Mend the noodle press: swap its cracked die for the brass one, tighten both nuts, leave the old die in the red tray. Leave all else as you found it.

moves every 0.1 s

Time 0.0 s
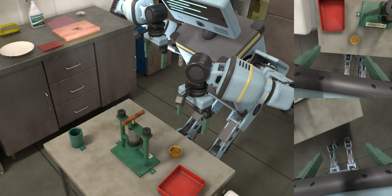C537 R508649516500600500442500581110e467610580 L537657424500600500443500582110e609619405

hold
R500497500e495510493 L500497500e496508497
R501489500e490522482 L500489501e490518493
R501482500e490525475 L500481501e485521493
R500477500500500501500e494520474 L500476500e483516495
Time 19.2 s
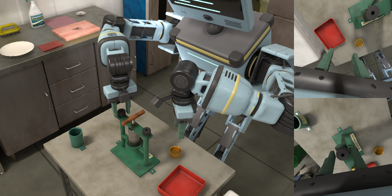C537 R475667447500600500594500535040e462612524 L525657414500600500492500600047e597620393

R500499500500556500500
R500500500500556500500
R500501500500556500500e503492499
R500500500499556501500
R500499500499557501500
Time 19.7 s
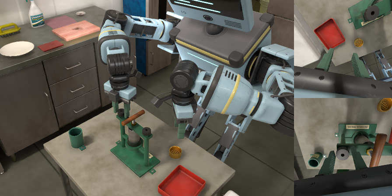C537 R475667447500600500578500437040e464608524 L525657414500600500492500600047e597620393

R500500500500556500500
R500500500500556500500e505489500
R500500500500556500500
R500499500500556500500
R500500500500556500500
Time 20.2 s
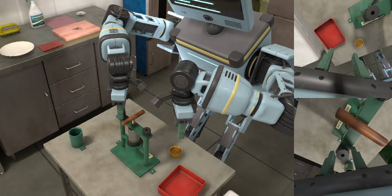C537 R475667447500600500485500401040e466603524 L525657414500600500492500600047e597620393

R500500500500556501500
R500500500500556501500e507488499
R500500500499556500500
R500500500499553500500
R500500500500533500500
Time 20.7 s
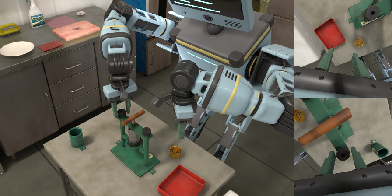C537 R475667447500600500408500462040e469598524 L525657414500600500492500600047e597620393

R500500500500512500500
R500500500
hold
R500500500500498500460
R500500500500491500500
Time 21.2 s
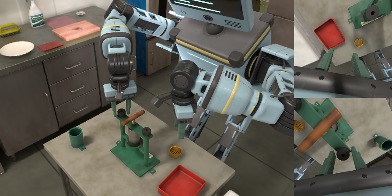C537 R475667447500600500404500471036e469597523 L525657414500600500492500600047e597620393

R500500500501481500500
R500500500501465500500
R500500500500451500500
R500500500501445500500e495509501
R500500500501444500500
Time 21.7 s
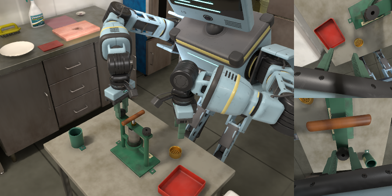C537 R475667447500600500445499417028e467601524 L525657414500600500492500600047e597620393

R500500500501444500500
R500500500501444500500
R500500500501444500500
R500500499501443500500e498507498
R500500499501443500500
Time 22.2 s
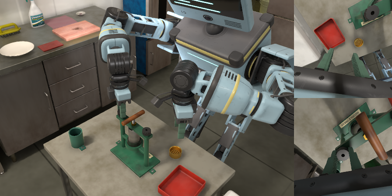C537 R475667448500600499534499406028e464606525 L525657414500600500492500600047e597620393

R500500499502444500500
R500500499502444500500
R500500499501444500500
R500500499501444501500
R500500499501444501500e500504498
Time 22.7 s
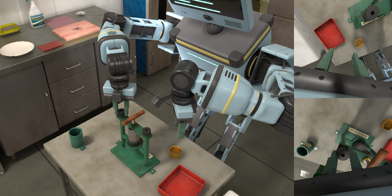C537 R475666448501600499600499492028e462612524 L525657414500600500492500600047e597620393

R500500499501443501500
R500500499501443501500
R501500499501444501500
R501500499501444500500
R501500499501444500500e500504498
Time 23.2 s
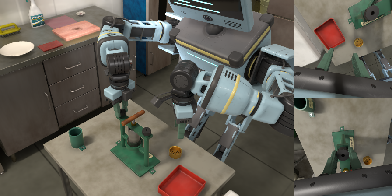C537 R475666448500600500565500576028e461615524 L525657414500600500492500600047e597620393

R501500499501443500500
R501500499501443500500
R501499499501444500500
R501498499501444500500
R501498500501444500500e501499499
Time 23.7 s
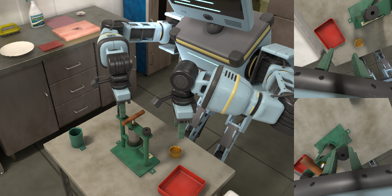C537 R475666447500600500467500594028e461618524 L525657414500600500492500600047e597620393

R501497500501443500500
R501496500501443500500
R501495500501444500500
R501495500501448500500
R501495500501467500500
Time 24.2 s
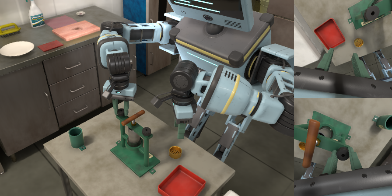C537 R475666447500600499401500511028e461620523 L525657414500600500492500600047e597620393

R501495500501488500500
hold
hold
R501495500500509500513
R501495500500520500500
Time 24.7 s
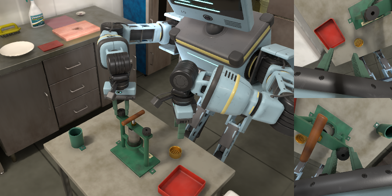C537 R475665447500600499400500505037e461620523 L525657414500600500492500600047e597620393

R500499501501534500500
R499502500501546500500e502495499
R499502500501552500500
R500501501500553501500
R501500500500553501500
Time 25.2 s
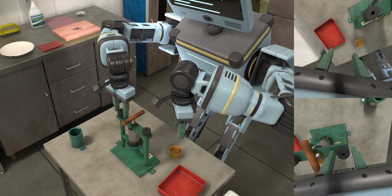C537 R475665447500600500435500576041e461618523 L525657414500600500492500600047e597620393

R500501500500553500500
R500501500499553500500e501492501
R499501500499553501500
R500500500500553501500
R500501500500553500500
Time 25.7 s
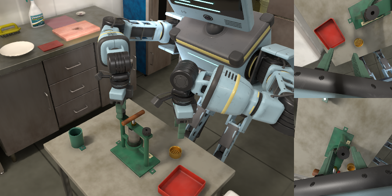C537 R475666447500600500527500596041e462615523 L525657414500600500492500600047e597620393

R500500500499553500500
R500501500499553500500
R500500500500553500500e502493501
R500500500500553500500
R500500500500553501500
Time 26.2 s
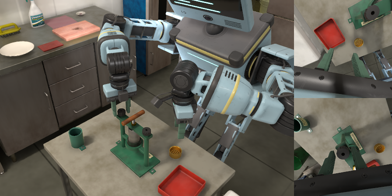C537 R475666447500600500592500540041e462612524 L525657414500600500492500600047e597620393

R500500500500553501500
R500500500499553501500e503490501
R500501500499553500500
R500500500500553500500
R500501500500553500500
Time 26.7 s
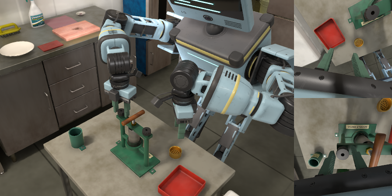C537 R475666447500600500584500445041e464608524 L525657414500600500492500600047e597620393

R500500500500553501500
R500500500500553500500e504490501
R500500500499554500500
R500500500500554501500
R500501500500553500500
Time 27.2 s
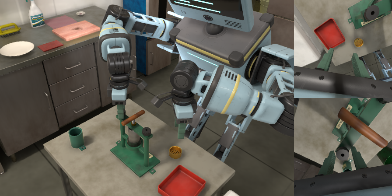C537 R475666447500600500490500400041e466604524 L525657414500600500492500600047e597620393

R500501500500549500500
R500500500500531500500
R500500500500511500500
hold
hold
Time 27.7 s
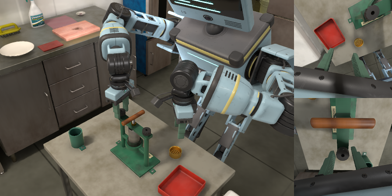C537 R475667447500600500446500416041e467602524 L525657414500600500492500600047e597620393

R500500500500491500460
R500500500500480500500
R501500500500466500500e498504500
R500500500500455500500
R500500500500449500500
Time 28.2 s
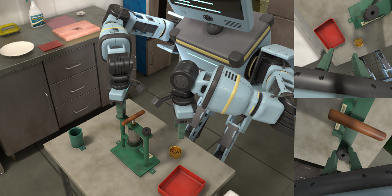C537 R475666448500600500480500402028e466604524 L525657414500600500492500600047e597620393

R500500499500448500500
R500500499500448500500
R500500499501448499500e498506500
R500500499501448499500
R500500499501448500500
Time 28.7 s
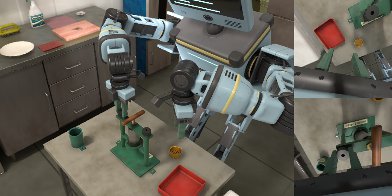C537 R475666448500600499576500435028e464608524 L525657414500600500492500600047e597620393

R500500499501448500500
R500500499501448500500
R501500499501448500500
R500500499500448499500e499504499
R500500499500448499500
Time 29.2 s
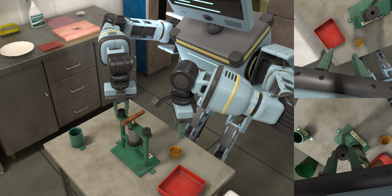C537 R475666448500600500597500525028e462612524 L525657414500600500492500600047e597620393

R501500499500448499500
R501500499500448500500
R501500499500448499500
R501500499500448499500
R501500499500447499500
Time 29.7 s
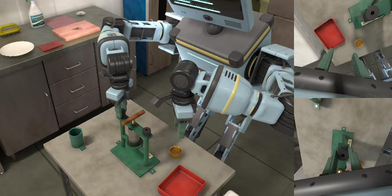C537 R475666448500600500534500594028e462616524 L525657414500600500492500600047e597620393

R501500500500447500500e499502501
R501499500500448500500
R501498500500448499500
R501498500501448499500
R501498500501448500500
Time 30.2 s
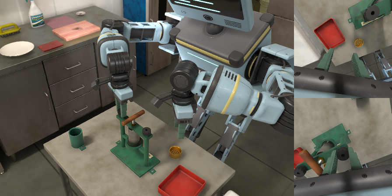C537 R475666447500600500442500581028e461618523 L525657414500600500492500600047e597620393

R500498500501448500500
R500498500500448499500
R500498500500452499500e500501499
R500499500500470500500
R500500500500489500500
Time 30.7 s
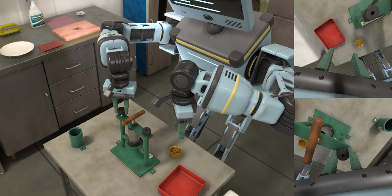C537 R475665447500600500401500514028e461619523 L525657414500600500492500600047e597620393

hold
R500500500
R500498500 L499500501
R500490501 L491501503
R498484505500503500500 L481502506
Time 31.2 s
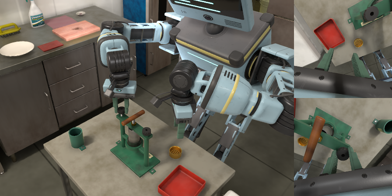C537 R475663448500600500401500510028e461618523 L524657415500600500492500600047e595620393

R489496520500512500500 L467504511
R480514535500520500500 L457505514
R476526542500524500500 L453505516
R477530541500523500500e482511542 L457505514
R482537534500520500500 L470504510
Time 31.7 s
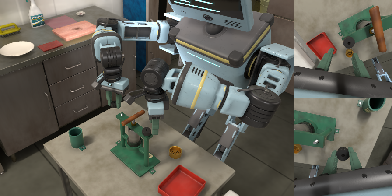C537 R466670464500600500409500543028e453622541 L503660422501600500492500600047e575620402

R487544526500515500500 L482502506
R492550517501509500500 L492500502
R495553509501505500500
R498553503
R500550501 L500500500
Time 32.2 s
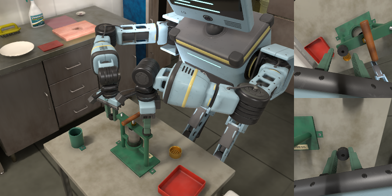C537 R462697473500600501418500557028e450634549 L498661423500600500492500600047e571620405

R500540500e501516498
R500528500
R500518499
R501513500
R500506500
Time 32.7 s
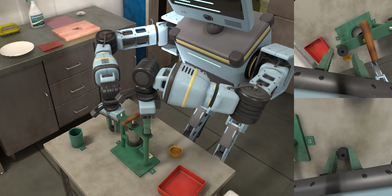C537 R462711472500600500418500557028e450641547 L498661423500600500492500600047e571620405

hold
hold
L500507499
L500514500
L500517500
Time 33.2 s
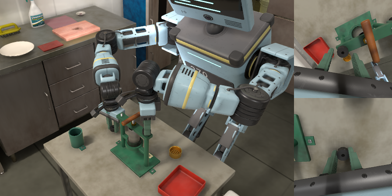C537 R462711472500600500418500557028e450641547 L498662423500600500492500600047e571622405

L500514499
L500509499
hold
hold
hold
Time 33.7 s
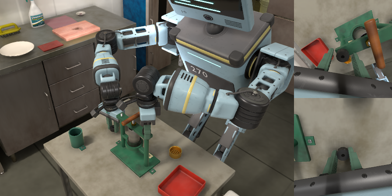C537 R462711472500600500418500557028e450641547 L498667423500600500492500600047e572624404

R500504501500500500516 L500499500500500500460
L500500500500500500460
L500500500500500500463
hold
R499493499 L499500500500496500500
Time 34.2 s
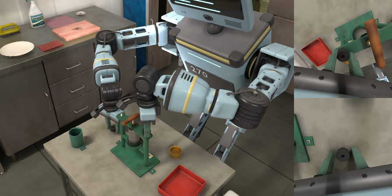C537 R462712473500600500418500557044e450641548 L498667423500600500491500600028e572624404

R500482500 L499500500500487500500
R500468500 L499500500500473500500
R500455500 L499500500500459500500e502495500
R500447499500501500500 L499500500500450501500
R501445500e501471501 L499500500500446501500
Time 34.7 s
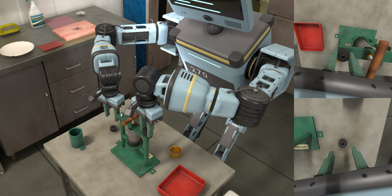C537 R462690473500600500418500557044e450633549 L498667423500600500432500573028e572622404

R503444501500503500500 L499500500500446501500
R505444502500505500500 L499500500500446501500
R508448504501508499500 L499500500499446500500
R510450505500511499500 L500500499499446500500
R510460505500510500500 L500500499499447500500
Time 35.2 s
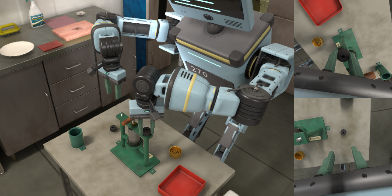C537 R466662475500600499427500568044e451619550 L498667423500600501402500482028e572621404

R508473504500508500500 L500500499499447500500
R505486502500505500500 L500500499499446500500
R502495501 L500500499499446500500
Re500500501 L500500499499446500500e501492501
R500500499 L500500499499446500500
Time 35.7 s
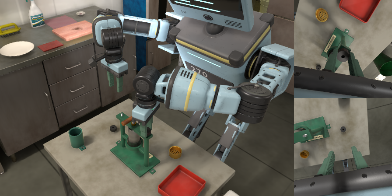C537 R468657476500600500431500572044e452616550 L498667423500600501462501408028e573619404

L500500500499446500500
L500500500499447500500
L500500500499447500500
L500500500499446500500
L500500500499446499500e500491503
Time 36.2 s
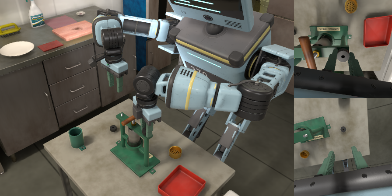C537 R468656475500600500431500572044e452616550 L498667423499600501557501418028e573617405

Re501496500 L500500500499446499500
L500500500500446500500
L500500500500446500500
L500500500500447499500
L500500500500447500500
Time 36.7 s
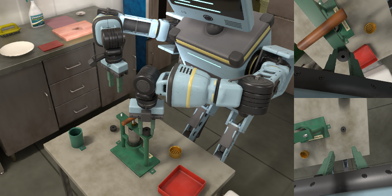C537 R468657475500600500431500572044e452615550 L498667423499600500600501502028e573613405

L500500500500446500500
L500500500500446500500
L499500500500446500500
L499500500500446500500e500490504
L499500500500458500500
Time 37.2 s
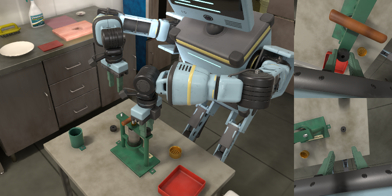C537 R468656475500600500431500572044e452615550 L498667423500600500554500584028e573609407

L499500499500480500500
L499500499500495500500
hold
hold
L499500499500509500513
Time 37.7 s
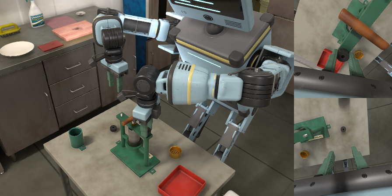C537 R468656475500600500431500572044e452615550 L498667423500600500546500589028e573608407

L499500500500520500500
L499500500500536500500
L500500500500549500500
L501500500500554500500
L500500500500555499500
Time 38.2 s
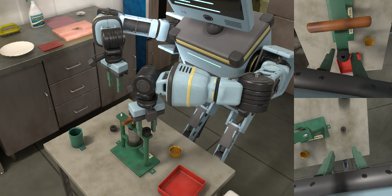C537 R468657475500600500431500572044e452615550 L498667423500600500595500531041e573612406

L500500500500555499500
L500500500500555500500
L500500500500556500500
L500500500500556500500e500504499
L500501500500555500500
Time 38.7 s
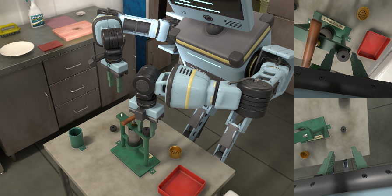C537 R468657475500600500431500572044e452615550 L498667423500600500575500434041e573615405

L500500500500555500500
L500500500500555500500
L500500500500555500500
L500500500500556500500e499501500
L500500500500556500500
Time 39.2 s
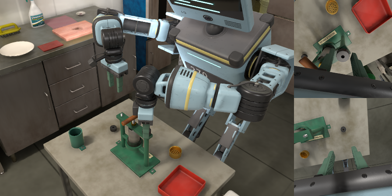C537 R468656475500600500431500572044e452615550 L498667423500600500483500402041e573618405

L500500500500555500500
L500501500500555499500
L500500500500555499500
L500500501500555500500
L500500500500556500500
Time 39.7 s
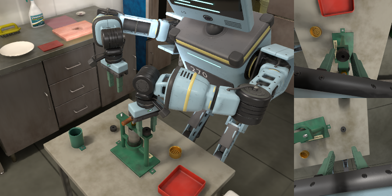C537 R468657475500600500431500572044e452615550 L498667423500600500407500464041e572620404

L500500500500556500500
L500500500500555500500
L500500500500555499500e501500500
L500500500500555499500
L500500500500555500500
